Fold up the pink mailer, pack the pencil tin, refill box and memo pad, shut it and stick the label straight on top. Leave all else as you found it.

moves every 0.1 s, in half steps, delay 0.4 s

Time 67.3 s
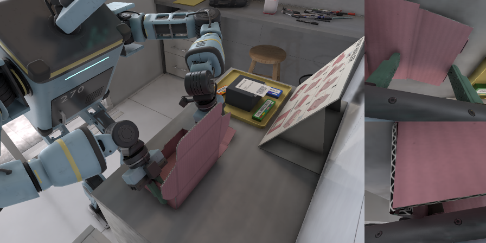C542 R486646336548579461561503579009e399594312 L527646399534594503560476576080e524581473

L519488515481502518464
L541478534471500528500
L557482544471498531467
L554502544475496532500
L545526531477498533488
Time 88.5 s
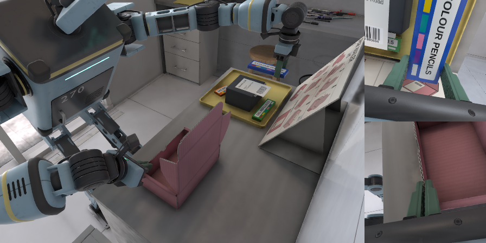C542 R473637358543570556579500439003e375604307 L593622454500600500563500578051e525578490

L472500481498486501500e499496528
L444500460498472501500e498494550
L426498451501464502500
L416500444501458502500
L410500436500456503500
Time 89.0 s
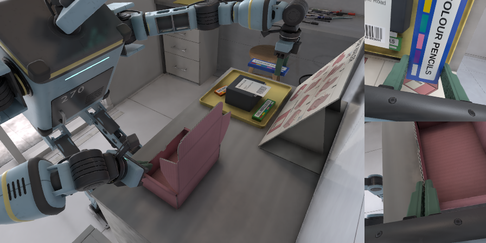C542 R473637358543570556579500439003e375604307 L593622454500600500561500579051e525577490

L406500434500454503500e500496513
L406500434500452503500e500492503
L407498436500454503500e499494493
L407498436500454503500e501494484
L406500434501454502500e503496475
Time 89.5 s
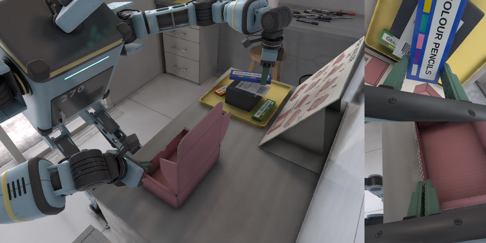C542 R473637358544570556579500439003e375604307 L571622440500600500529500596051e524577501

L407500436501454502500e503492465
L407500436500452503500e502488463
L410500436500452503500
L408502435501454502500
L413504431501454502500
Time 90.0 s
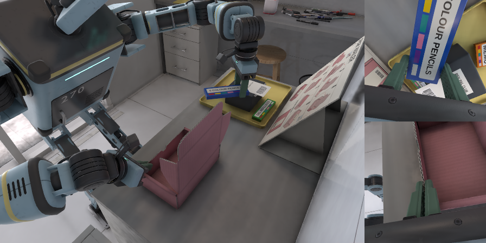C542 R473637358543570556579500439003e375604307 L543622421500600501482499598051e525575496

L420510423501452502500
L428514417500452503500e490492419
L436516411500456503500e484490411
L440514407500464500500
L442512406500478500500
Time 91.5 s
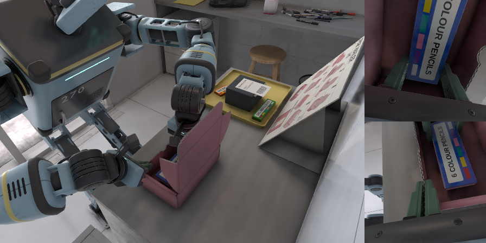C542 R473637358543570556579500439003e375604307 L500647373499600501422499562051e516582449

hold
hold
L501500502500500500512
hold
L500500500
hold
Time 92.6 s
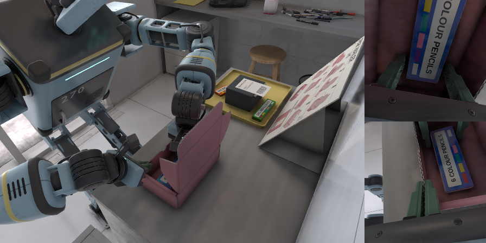C542 R473637358543570556579500439003e375604307 L500649373499600501421499562063e516583449

L534452563502502499500e524472563
L550480583505500496497e526486576
L557494590508500494500e523492576
L562494586509502493497e517488570
L568498581511502491500
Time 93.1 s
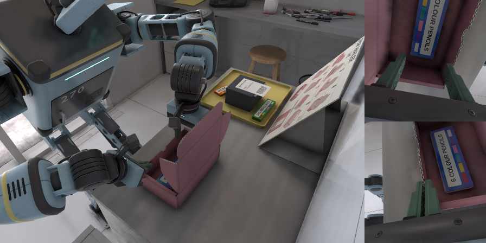C542 R473637358543570556579500439003e375604307 L502630377500600500422500562061e517573454

L577502572513502490500
L584508556513502490500
L593514541513502490495
L597520531513500490500
L600522524513500490500e500508490
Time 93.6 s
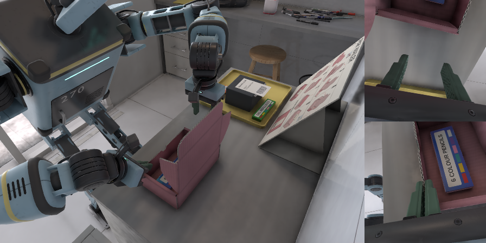C542 R473637358544570556579500439003e375604307 L520626402507599508422500563055e523570476

L602522520513502490500e499506483
L602522520513502490496e497508477
L602522520510502490500
L586520516508502491500
L547510509
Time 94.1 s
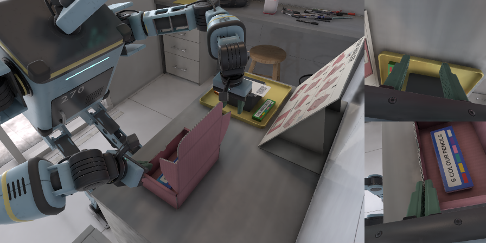C542 R473637358544570556579500439003e375604307 L546631411515597519423499564050e524573476

hold
hold
hold
hold
hold
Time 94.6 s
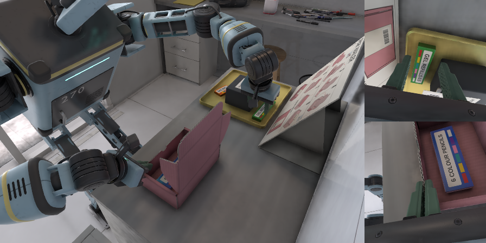C542 R473637358543570556579500439003e375604307 L565635415521594526424499565046e523576472

L500500497
hold
hold
hold
L509532518492500506500
L519562534484500512500
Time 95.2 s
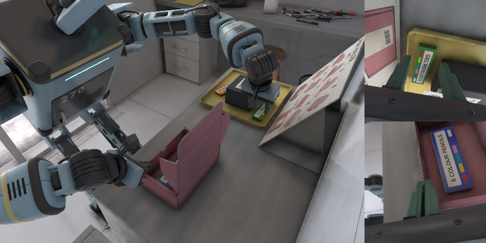C542 R473637358543570556579500439003e375604307 L565635414521594526424499565046e523576471

L516566530487500510500
L506548511495500504500
L500526500e500508497
Le499496498
hold
L500500500500500500497
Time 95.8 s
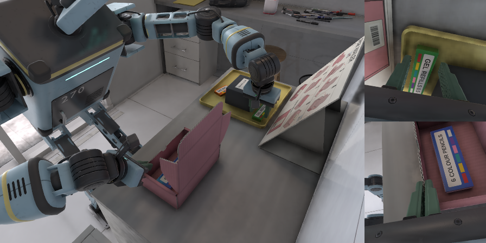C542 R473637358544570556579500439003e375604307 L568645419515597519424499565046e525581478

hold
L500500500500500500497
L500500500500500500497
hold
L500500500500500500497
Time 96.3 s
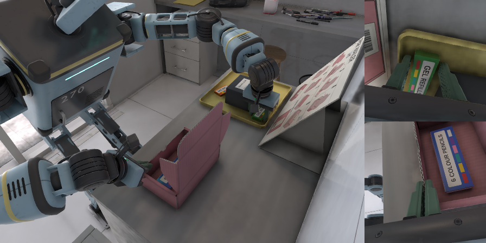C542 R473637358544570556579500439003e375604307 L568648419515597519424499565046e525582477

hold
L500500500500500500497
hold
L500500500500500500497
hold
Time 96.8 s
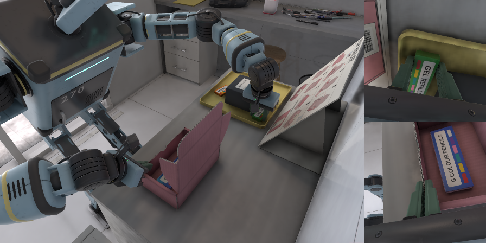C542 R473637358544570556579500439003e375604307 L568648419515597519424499565037e525582477

L500500500500500500497
hold
L500500500500500500497
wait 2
L504476495
L508450491
L514432482
L516424478
L509410483
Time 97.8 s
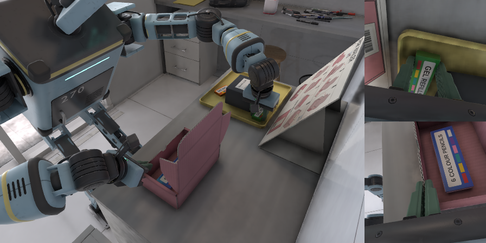C542 R473637358544570556579500439003e375604307 L568648419515597519424499565035e525582477

Re500502500 L500402490e489452486
L498436497
L500478500
hold
hold
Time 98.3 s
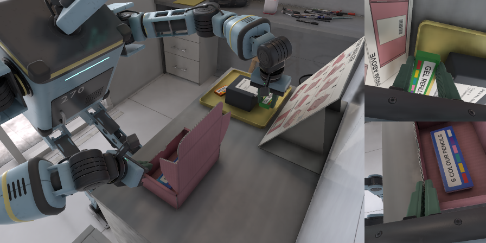C542 R473637358543570556579500439003e375604307 L571624415515597519424499565035e523572471

hold
hold
L472500504500530500500
L445500507499558498500
L433498512497570500500
L433500512498570501500e503492569
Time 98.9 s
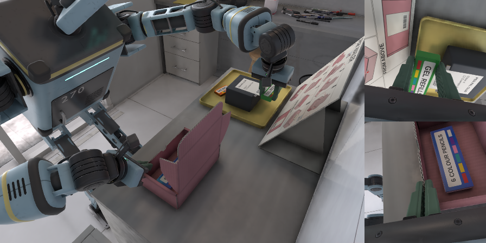C542 R473637358543570556579500439003e375604307 L571621415515597519424499565035e522571471

L433500512500572500500e499492567
L430500511500572500500e498500562
L430500511498572501500e497506558
L433500512498570501500e495504552
L433500512500570500500e494504551
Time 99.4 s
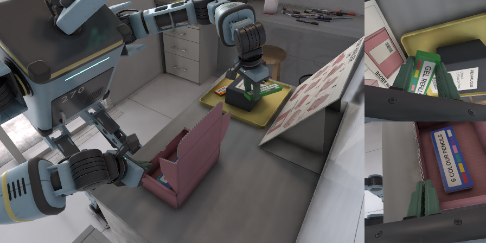C542 R473637358544570556579500439003e375604307 L556622417523597508468500595035e524570487

L433500509499572498500e494506541
L435502505500572500500e494506538
L440502501500570500500
L446500489498570501500
L453502478498572501500
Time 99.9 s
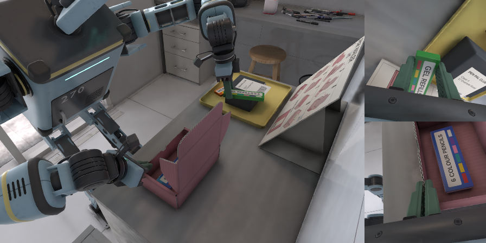C542 R473637358543570556579500439003e375604307 L538622421523597492535500594035e523570502

L460504465500570500500
L466506453499570498500e507500467
L471506444497572500500e508502455
L475504438498572501500e509504447
L476506437500570500500e509506440
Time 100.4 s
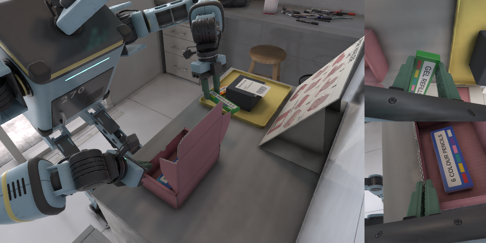C542 R473637358544570556579500439003e375605307 L523622418512597480586500552035e522573507

L475506436499572498500e507508434
L472506435497572500500e504510434
L471506431497570500500e500510422
L466506420497558500500e494506411
L457508412499544498500
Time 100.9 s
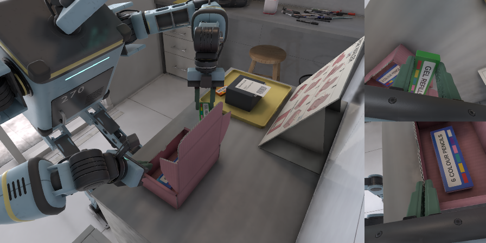C542 R473637358543570556579500439003e375604307 L514624401495597477598501481035e525574491

L457524419499526498500
L465546436
L482566461
L494578479
L501562494e499526493
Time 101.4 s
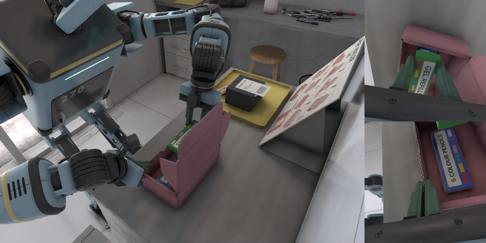C542 R473637358543570556579500439003e375604307 L505626381484597482579501439035e523576472

L499538498
L500518500
L500512500
hold
L500502500
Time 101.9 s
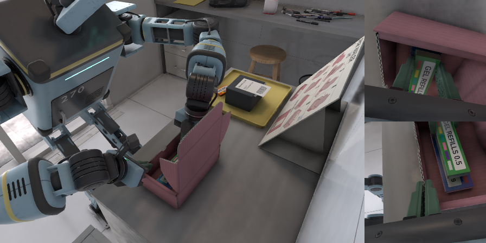C542 R473637358543570556579500439003e375604307 L501643374484597481578501437035e521584461

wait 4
L501500502
hold
hold
hold
L500500500500500500512
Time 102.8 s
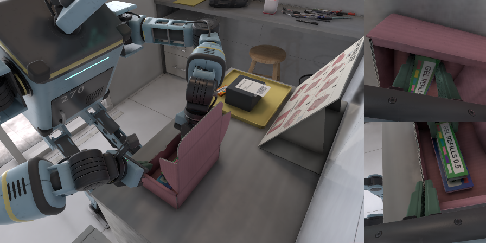C542 R473637358543570556579500439003e375604307 L501645374484597481578501437035e521585461

hold
hold
hold
L498478501
L497434502
L504410518500498500504e504454518
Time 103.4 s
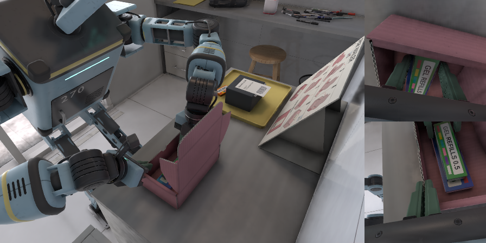C542 R473637358543570556579500439003e375604307 L501645374484597481578501437047e521586461

L520424548e511458550
L538452574504490502505e515474572
L552474586510474503500e514484583
L560490590512462503505e510490578
L563494590512456503500e506490579
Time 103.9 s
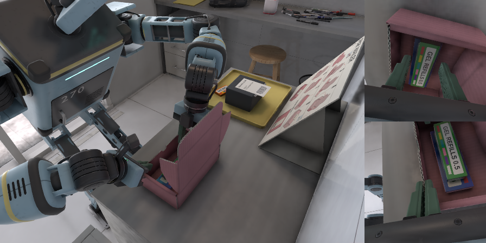C542 R473637358543570556579500439003e375604307 L502632377485597481579500438051e523578467

L561496594514454502505
L556494598514452502500
L550496600514452502505
L544494602513452500500e488496583
L538494604513452500504e482492585
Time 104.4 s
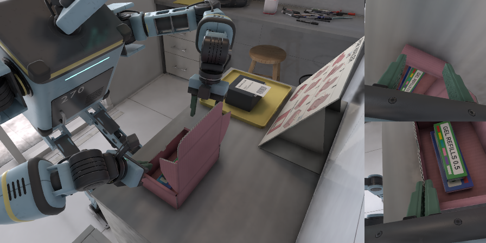C542 R473637358544570556579500439003e375604307 L515626398487598485592506460061e525575484

L535494607512452499500
L535494607512452499505
L537492606510452497500
L537498606510452497505
L536504604510452497500
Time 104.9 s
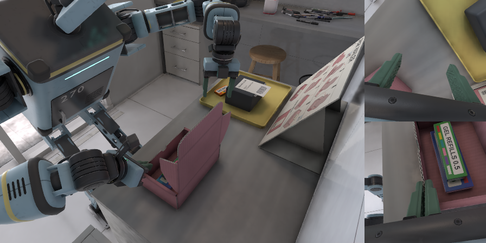C542 R473637358544570556579500439003e375604307 L530624428493599492599508511075e522575512

L529526586508460497500e469512557
L518564552506476498500
L507574522503488500500
L502544506
L501512502
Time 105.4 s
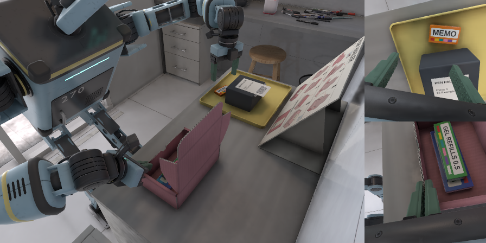C542 R473637358544570556579500439003e375604307 L539624454498600498586503550085e515578528

hold
hold
L501532504502502499500
L499562508502504499500
L499564508500504500500
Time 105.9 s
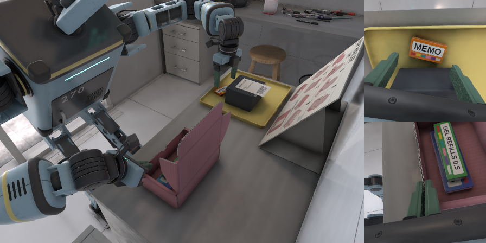C542 R473637358543570556579500439003e375604307 L542636461499600500580501560085e513581533

L500546503
L500524500
hold
hold
L500500500500500500497
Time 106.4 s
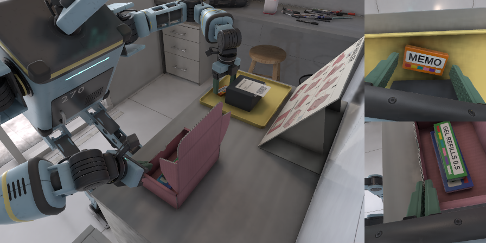C542 R473637358544570556579500439003e375604307 L542648463499600500581501558085e512584534

hold
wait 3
L500498500500500500497
hold
L500500500500500500497
hold
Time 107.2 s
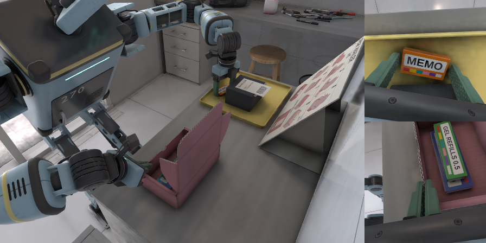C542 R473637358543570556579500439003e375604307 L542649462499600500581501558082e512584534

L500500500500500500497
hold
L500500500500500500497
hold
L500500500500500500497
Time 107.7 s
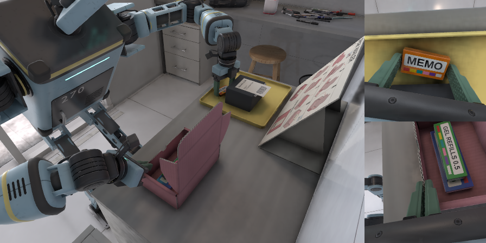C542 R473637358543570556579500439003e375604307 L542648462499600500581501558073e512584534

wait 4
L498474501
L494446505
L486430511
L483424514
L487412510e491478507
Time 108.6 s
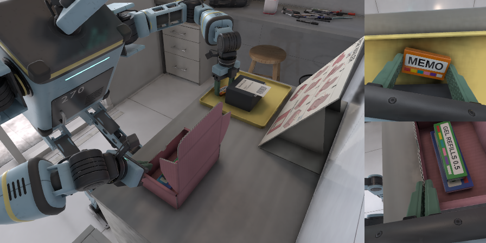C542 R473637358543570556579500439003e375604307 L542648463499600500581501558070e512584534

L495408504e499472496
L500440500
L500480500
hold
L500500500
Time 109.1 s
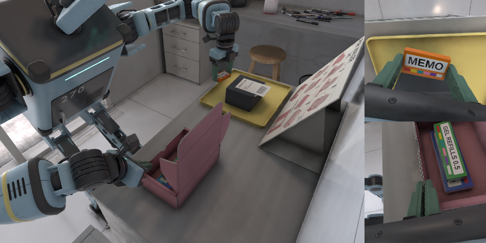C542 R473637358543570556579500439003e375604307 L539627465500600500581500559070e510579537

L498500491500504500500
L487500454500520500500
L475502413500536500500
L468502391499542498500
L468502388497544500500e540478411
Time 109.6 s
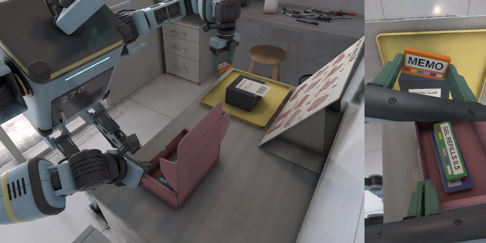C542 R473637358543570556579500439003e375604307 L539622465499600501581500559070e510579536

L468502391498544501500e534478407
L468502391500544500500e529480401
L468502391500544500500e524488400
L466500392497544500500e517490398
L465502393497544500500e510492399
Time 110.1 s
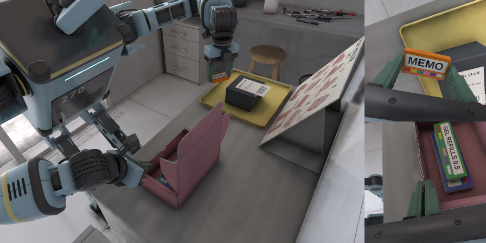C542 R473637358543570556579500439003e375604307 L531622440499600500596501527070e521573514

L460504394497546500500e503494396
L453506400499546498500e497496401
L445506403499544498500e491498403
L439510406498544501500e485504403
L436512405498544501500e479508405
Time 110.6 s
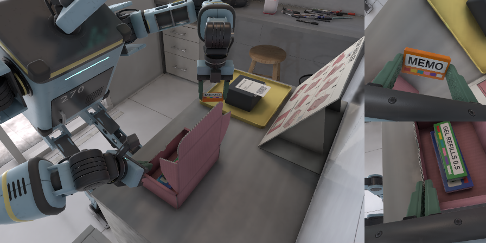C542 R473637358543570556579500439003e375604307 L523623414499600500599501490070e524571492

L437510407499538498500e472508403
L437510407499530498500e463504404
L441514409498516501500e457504406
L449524415500506500500
L470550439
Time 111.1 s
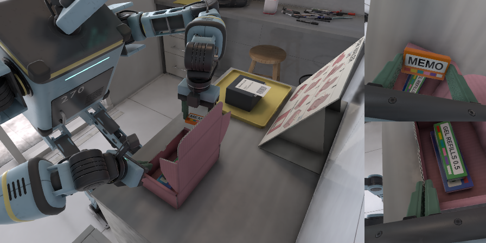C542 R473637358543570556579500439003e375605307 L507625388499600501586501450070e521571464

L493574468
L503562490
L502538499
L500518500
L500512500
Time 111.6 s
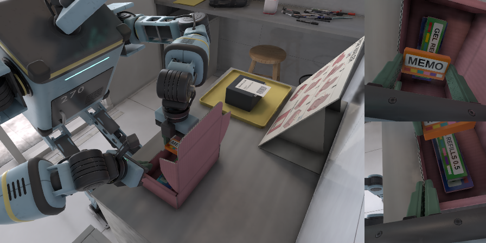C542 R473637358543570556579500439003e375604307 L493632365500600501578501437070e510575441

hold
hold
hold
L500500500500500500508
hold
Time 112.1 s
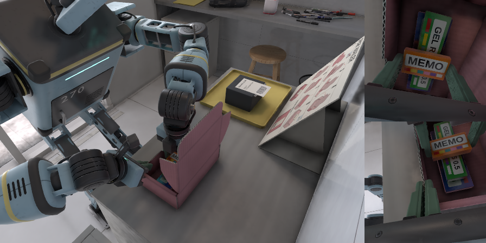C542 R473637358543570556579500439003e375604307 L493642364499600501578501437070e510581440

hold
hold
L501476502
L501434502498500501500e499458506
L514418517492498503490
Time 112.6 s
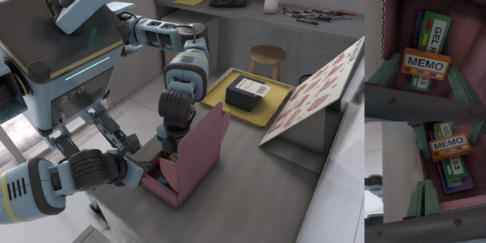C542 R473637358543570556579500439003e375604307 L493642364499600501578501438078e510581440

L533436545482494506500
L549462569474492512486
L555474577471492515500
L556480575471490515490e545520635
L559482573471490515500e531524633
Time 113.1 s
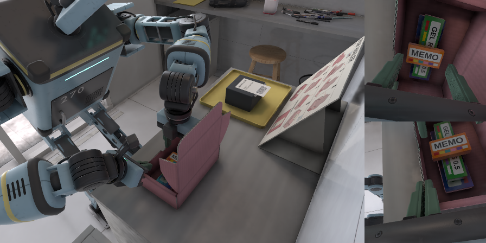C542 R472637358543570556579500439003e375604307 L496628368497600494579499439068e514574448

L566480568470492516497e518526623
L575480561471492518500e507532616
L582482550471492518500e500532594
L589484540469492519500e495532575
L592484514469490519500e494530545
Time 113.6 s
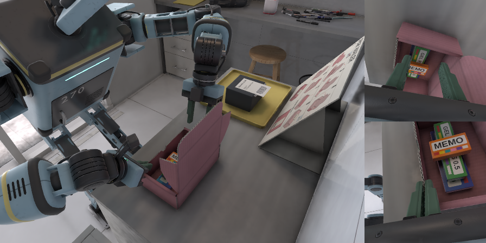C542 R473637358543570556579500439003e375604307 L513622388484593466584495447044e525579484

L591490480468490520500e500532500
L582494446469492522496
L573494428470494521500
L535494422477494516500
L477498422488496507500
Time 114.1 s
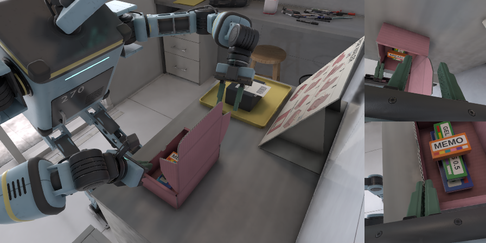C542 R473637358544570556579500439003e375604307 L536618394472575440589497455044e525588499

L446498443e500500477
L449498484e500494513
L465498514500502500508e501496524
L475500517500506500500
L473500508500510500508
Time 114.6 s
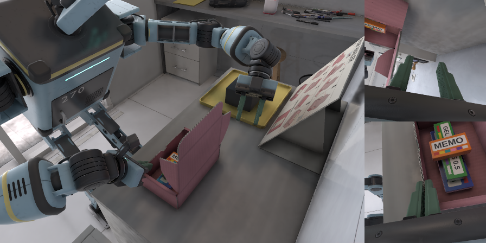C542 R473637358543570556579500439003e375604307 L539617375466560428591501458040e526594485

L470500501500512500500
R500500500498502501500 L467500493500512500506
L465500487500512500500
L464498480501512502500
L465498474500512503500
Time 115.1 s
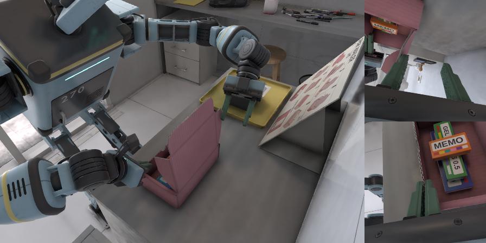C542 R473637358543570557579500439003e375604307 L532617378463560429589500454055e526594489

L469498473498510501500
L473498472500510500497
L475498471500510500488
L478500472498512501500e497494464
L485500474498508501485e497496470
